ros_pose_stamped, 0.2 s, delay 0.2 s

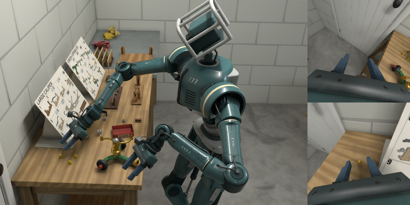R 689 -126 69, 76 14 -64, 20 -98 1, 47. L 472 286 189, 71 5 -70, 8 -100 0, 56. Base. Camera 702 1311 1111, -26 -82 -51, -95 30 1
right_pose: {position: {x: 0.6888, y: -0.1259, z: 0.0690}, orientation: {x: -0.900, y: -0.092, z: -0.425, w: 0.036}}
right_gripper: {position: 0.0465}
left_pose: {position: {x: 0.4717, y: 0.2859, z: 0.1886}, orientation: {x: -0.921, y: -0.037, z: -0.386, w: 0.013}}
left_gripper: {position: 0.0559}
base: {forward: 0.0000, left: 0.0000, turn_left: 0.000}

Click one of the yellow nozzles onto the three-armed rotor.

right_pose: {position: {x: 0.7128, y: -0.1202, z: 0.0458}, orientation: {x: -0.900, y: -0.090, z: -0.425, w: 0.037}}
left_pose: {position: {x: 0.4722, y: 0.2861, z: 0.1887}, orientation: {x: -0.921, y: -0.036, z: -0.387, w: 0.013}}
